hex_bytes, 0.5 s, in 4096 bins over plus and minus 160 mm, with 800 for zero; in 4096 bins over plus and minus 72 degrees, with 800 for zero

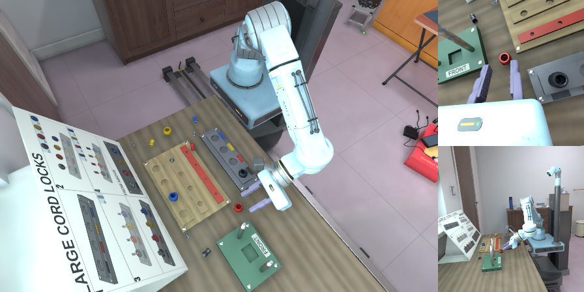R 97 654 263, -76 55 -34, -40 1 91, 34. Base. Camera 695, 3 85 53, 100 -4 0

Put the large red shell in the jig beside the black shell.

7C37FF95280080080086D800800800
